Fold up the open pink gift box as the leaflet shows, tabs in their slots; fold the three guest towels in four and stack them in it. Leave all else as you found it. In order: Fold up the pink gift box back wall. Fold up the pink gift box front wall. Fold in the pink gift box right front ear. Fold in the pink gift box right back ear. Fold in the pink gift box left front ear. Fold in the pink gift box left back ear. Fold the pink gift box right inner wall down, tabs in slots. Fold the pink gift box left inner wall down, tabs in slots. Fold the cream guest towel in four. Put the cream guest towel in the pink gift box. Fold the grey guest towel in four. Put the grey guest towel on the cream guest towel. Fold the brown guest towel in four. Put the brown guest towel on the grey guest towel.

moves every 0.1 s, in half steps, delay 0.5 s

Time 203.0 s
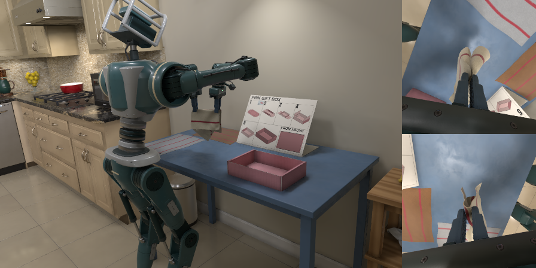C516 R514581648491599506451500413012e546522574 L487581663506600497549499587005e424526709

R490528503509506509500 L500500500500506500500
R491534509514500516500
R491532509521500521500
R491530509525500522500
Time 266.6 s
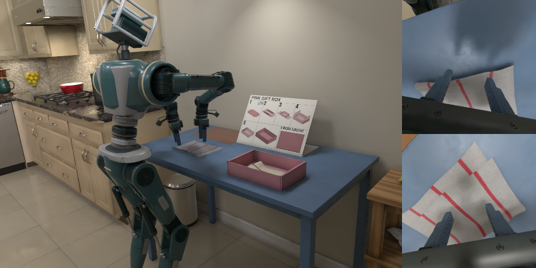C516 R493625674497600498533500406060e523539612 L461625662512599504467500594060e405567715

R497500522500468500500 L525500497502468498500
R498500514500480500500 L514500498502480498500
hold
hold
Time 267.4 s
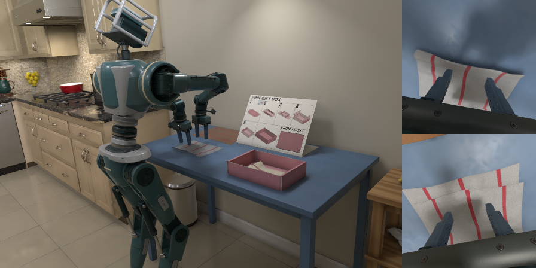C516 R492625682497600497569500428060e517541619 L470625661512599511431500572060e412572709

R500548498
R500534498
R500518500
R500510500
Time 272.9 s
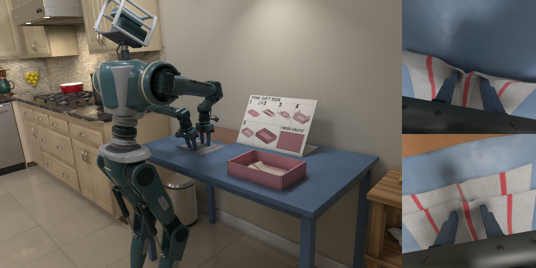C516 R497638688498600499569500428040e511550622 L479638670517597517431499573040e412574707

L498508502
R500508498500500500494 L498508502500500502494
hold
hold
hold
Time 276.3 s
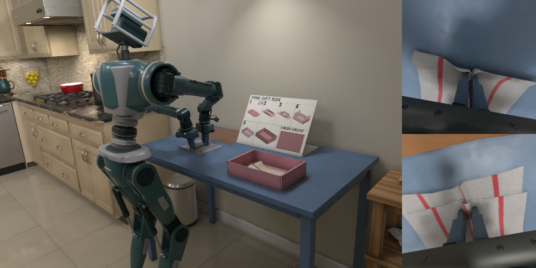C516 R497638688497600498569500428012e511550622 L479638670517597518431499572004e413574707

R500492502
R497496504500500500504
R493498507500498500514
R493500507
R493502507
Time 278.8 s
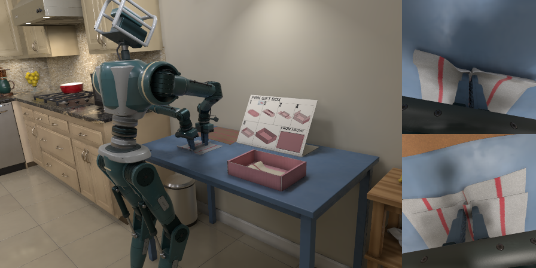C516 R497638688497600498569501428011e511551622 L479638670517597518431499572004e412574707

R503506496500500500500
hold
hold
hold
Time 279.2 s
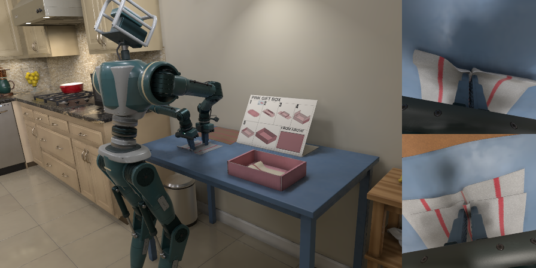C516 R497638688497600498569500428009e511551622 L479638670517597518431499572004e412574707

R500500500498498500490e497492504 L500494502
R500490498 L500486502
R500482500500498500500 L502480502498498500500
R500476500 L500476500
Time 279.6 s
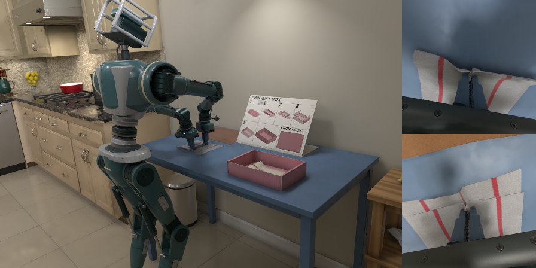C516 R497637688498600498569500427004e511550622 L479638670517597518431499572004e412574707

R500466500500498502500 L500468500498498500500
R500458500 L500460500498500502500
R500454500498500502500 L500456500497500504500
R500454500496500503500 L500454500
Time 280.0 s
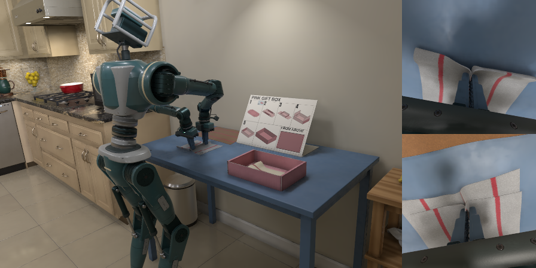C516 R497635688498600498570500428004e512548622 L479636670517597517431500572004e412574707

R500454500 L500454500498500502500e509476511
R502454500498500502500e506470499 L500454500498500502500
R500454500498502502500e506470497 L500454500497500504500
R500454500497500504500e504474501 L500454500
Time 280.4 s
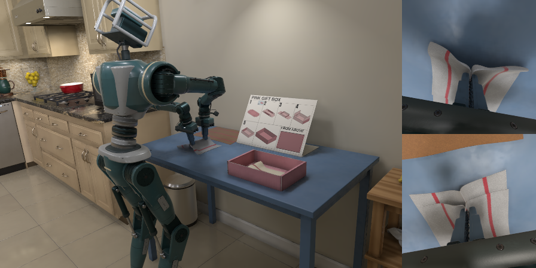C516 R497627687497600497570500429004e514544621 L479628670516597516430500571004e413571709

R500454500497500504500 L500456500497500504500
R502454500498500502500 L500454500
R500456500498500502500 L500456500498500502500
R500458502498500502500 L500458500498502502500
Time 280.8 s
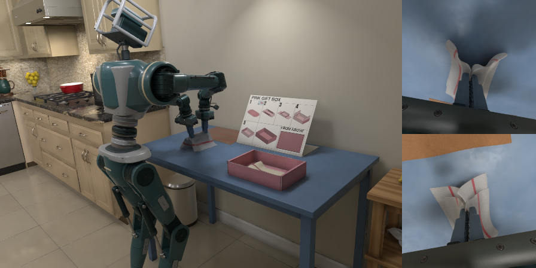C516 R497617687495600495570500429004e516538621 L479617670515598514430500571004e415566711

R500474500 L500474500
L500490500500500502500
R500500500
hold
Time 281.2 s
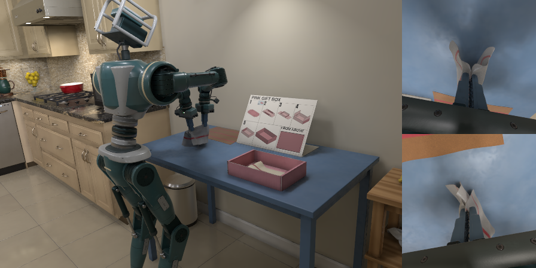C516 R497607687493600494570500429004e517533620 L479607670513598513430500571004e416562712

hold
hold
hold
hold
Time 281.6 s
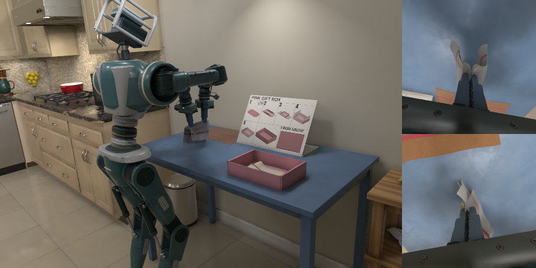C516 R497603687493599493570500429004e517532620 L479604670512598512430500571004e417561712

hold
hold
hold
hold
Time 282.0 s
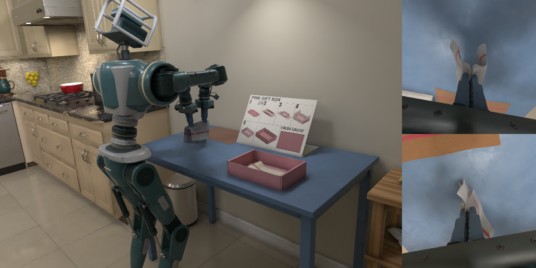C516 R497603687493599493570500429004e517532620 L479604670512598512430500571004e417561712

R511496495500514502500 L503498504500514500500
R523494491500530502500 L507496511500530500500
R528494488500536500500 L510494513500536500500
R526494487500536500500e515488482 L510494513500536500500
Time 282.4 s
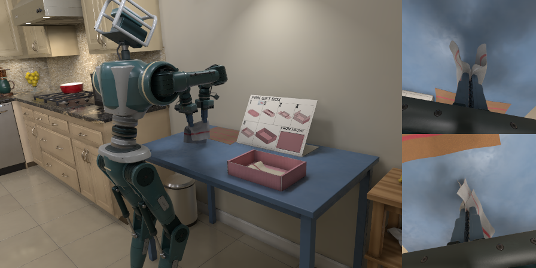C516 R497603687493599493570500429004e517532620 L479604670512598512430500571004e417561712

R526494487500536500500 L510494513498536500500
R526494487500536502500 L510494515498534502500
R524496485500534502500 L512494516500534502500
R524494485500534500500 L514494514500536500500
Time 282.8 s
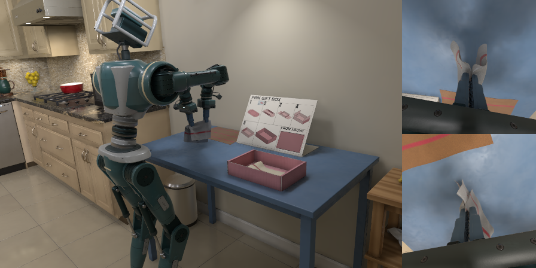C516 R501602686491599494554500416004e519531617 L481603672515598509446500584004e416559714

R522494485498536500500 L514496514500536500500
R520494485498536500500 L516494516500536500500
R520494487500534500500e513492476 L516494516500534500500
R520494487500534500500e511486477 L518494515500534500500
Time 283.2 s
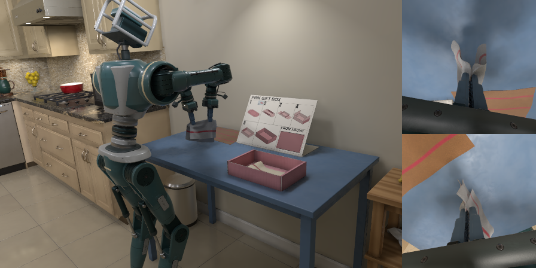C516 R507601683489599497530501405004e523530612 L483602675515599505470500595004e415556716

R518494486500536502500 L518494515500536500500e506484503
R516494484500536502500 L518494515500536500500
R516494484500536500500 L520494515500536500500
R516496484500536500500 L522496515500536502500
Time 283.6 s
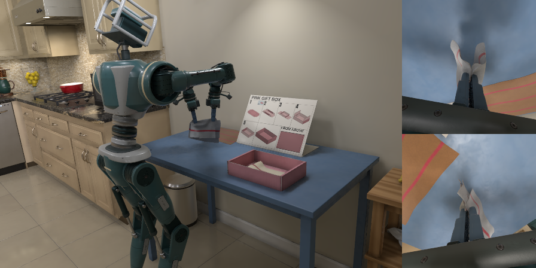C516 R511600680488599499508500400004e526529608 L486601678516599501493500600004e414554717

R514494486500534500500 L524494517500534500500
R512494487500534500500 L522494515500534500500
R512494487500536502500 L522494513502536500500
R512494487502536502500 L524494513502536500500
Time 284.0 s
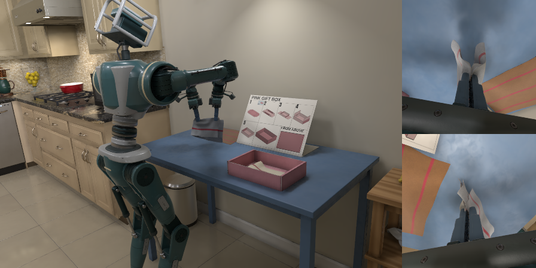C516 R515599676488599503477500403004e528526603 L491599682515599496522500597004e416551717

R510494487502534500500 L526494514500536500500
R510494487500534500500e504484482 L529494512500536500500
R510494489500536500500 L528494514502536500500
R507494491500532500500 L525494511500532500500
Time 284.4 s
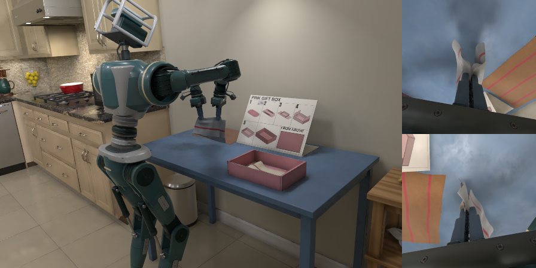C516 R518597674488599505456500410004e530525598 L495598685513599493544500590004e419549716

R503496492500520500500 L515496506500520500500
hold
R500500500 L500500500
hold
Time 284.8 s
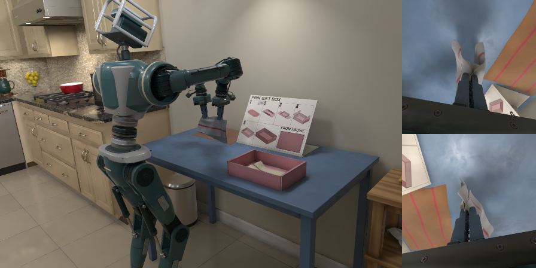C516 R520596671490599509434500425004e532523594 L501597688510599491566500575004e424548713

hold
hold
B500499500
B500496500
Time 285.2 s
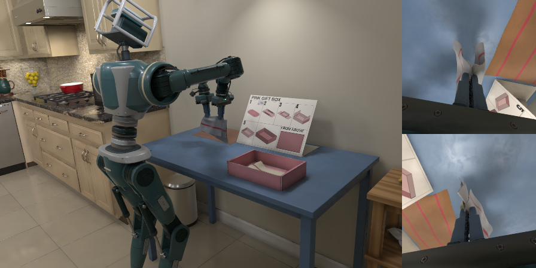C516 R520596670491599510427500431004e532522593 L503597689509599490572500569004e425547712

B500492500
B500489500
B500486500
B500483500
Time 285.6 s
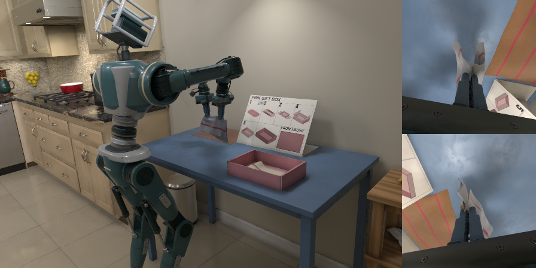C516 R520596670491599510428500431004e532522592 L503597689509599490572500569004e426547712

B500480500
B500477500
B500475499
B500473499
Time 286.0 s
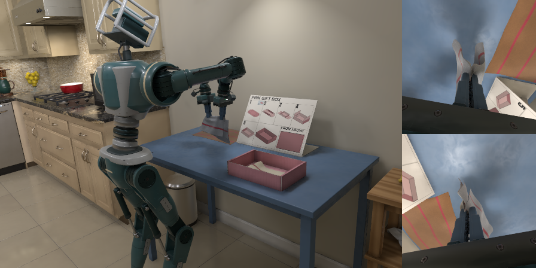C516 R523596667491599510428500431004e535522589 L506597686509599490572500569004e429547709

B500471500
B501468500
B501466500
B500465500
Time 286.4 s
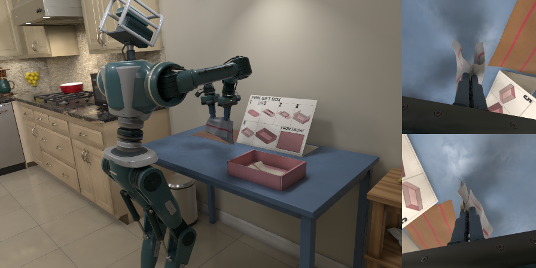C516 R530596660491599510428500431004e542522582 L513597678509599490572500569004e435547702

B500463500
B500462499
B500461499
B500461500
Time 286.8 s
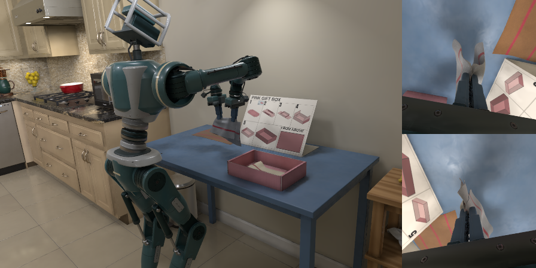C516 R540596651491599510428500431004e551522573 L522597669509599490572500569004e445547692

B500461500
B500460500
B500460499
B501461500
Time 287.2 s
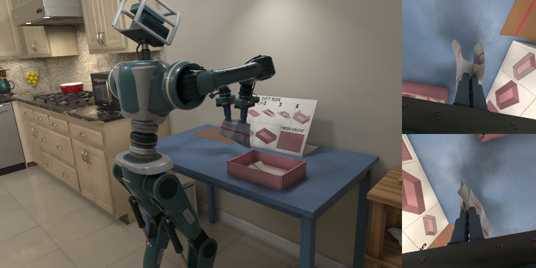C516 R552596637490599510427500431004e562522561 L535597655509599490573500569004e456547680

B501462500
B500462500
B500463499
B500464499
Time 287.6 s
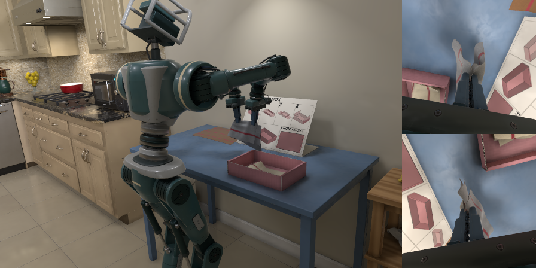C516 R564596624490599510427500431004e574522548 L547597643509599490573500569004e468547668

B500466500
B500468500
B500471500
B500473500
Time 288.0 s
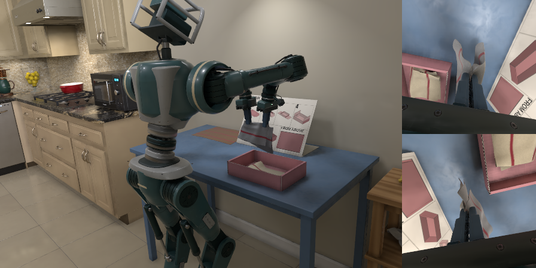C516 R574596614490599510427500431004e585522536 L557597632509599490573500569004e480547656

B500475500
B500477500
B500480499
B500483499
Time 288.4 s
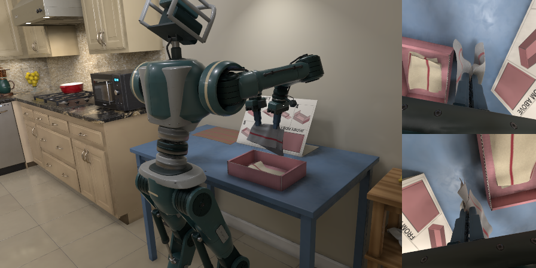C516 R584596604490599510427500431004e595522526 L567597622509599490573500569004e489547646

B501486500
B501489500
B500492500
B500495500
